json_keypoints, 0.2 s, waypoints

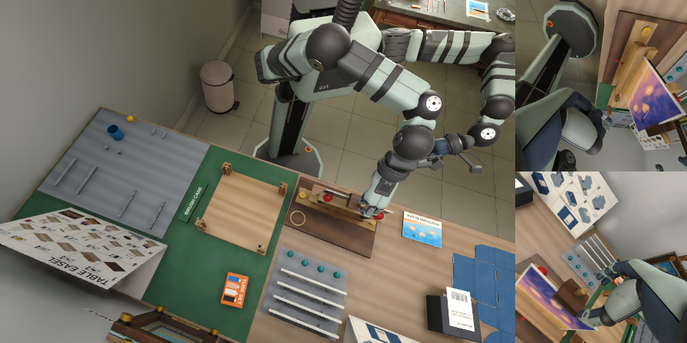R 547 -77 357, -21 13 -97, 79 -56 -25, 54, tips 13 6 104, 20 72 106, 5 73 105, -8 34 56. L 469 112 306, 27 -96 -6, 54 10 84, 0, tips 18 -37 68, 14 -40 105, 5 -37 63, -8 -34 56. Base. Camera 667 -434 962, -40 14 -91, 25 97 3
{"right": {"points": [572.7, -92.7, 473.0, 517.7, -56.4, 366.1, 576.6, -97.8, 347.6], "thumb": [12.8, 5.6, 104.5], "index": [20.0, 72.5, 105.5], "middle": [5.4, 72.6, 105.4], "ring": [-8.2, 33.7, 55.5]}, "left": {"points": [436.9, 227.6, 313.5, 474.1, 113.1, 314.8, 463.4, 111.2, 298.0], "thumb": [18.1, -37.3, 67.7], "index": [14.4, -40.3, 104.7], "middle": [5.4, -36.5, 62.6], "ring": [-8.3, -33.9, 55.6]}, "base": [0.0, 0.0, 0.000]}

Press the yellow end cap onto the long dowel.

{"right": {"points": [575.7, -92.4, 471.8, 520.3, -56.1, 365.0, 579.5, -97.8, 346.3], "thumb": [13.0, 5.6, 104.5], "index": [20.0, 72.7, 105.5], "middle": [5.3, 73.4, 105.4], "ring": [-8.1, 33.6, 55.3]}, "left": {"points": [439.3, 227.8, 312.5, 476.6, 113.3, 313.7, 465.9, 111.4, 296.9], "thumb": [18.1, -37.5, 67.7], "index": [14.4, -40.0, 104.6], "middle": [5.4, -36.5, 62.5], "ring": [-8.1, -33.7, 56.3]}, "base": [-17.4, 2.0, -0.033]}
